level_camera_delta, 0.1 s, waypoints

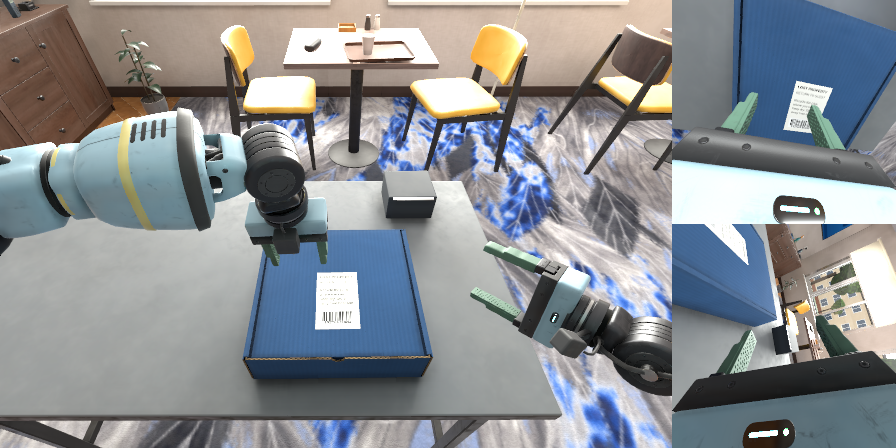R 242 432 310, -69 18 70, 1 -97 25, 84. L -62 434 346, 7 99 11, 100 -7 0, 70. Base. Head 0 46. Camera 605, 0 72 70, 100 0 0

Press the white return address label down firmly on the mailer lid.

R509493501499502500506 L443482489506501496509 B500500500 E500496
